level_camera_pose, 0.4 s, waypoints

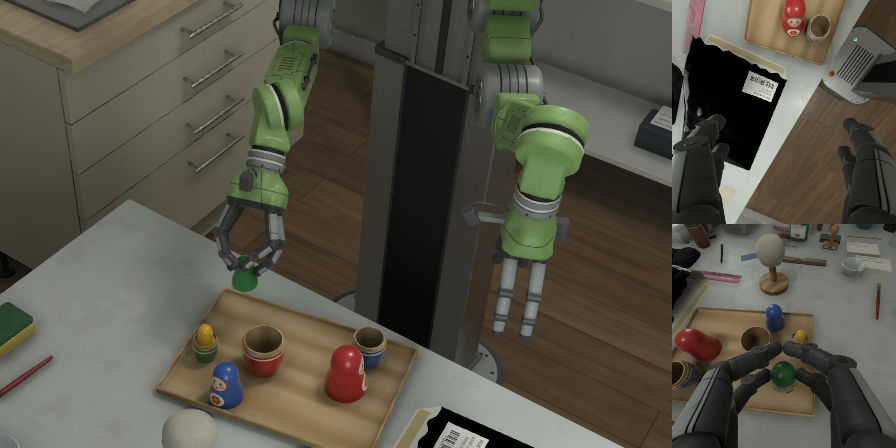R -93 1100 1187, -18 72 -67, -97 0 26, 0, tips 18 -9 143, 18 7 142, -18 21 147, -18 -22 147. L 291 988 1030, -5 100 -3, 12 4 99, 126, tips 18 74 147, 18 -74 147, -18 -74 147, -18 74 147. Base. Camera 1247, 3 65 76, 100 -5 0
R477775547482572433403500526000t500500500i500500500m500500500r500500500 L573747507495600497512504599126t500500500i500500500m500500500r500500500 B500500500

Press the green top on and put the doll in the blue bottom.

R465776531482572433403500526000m500487495r500514495
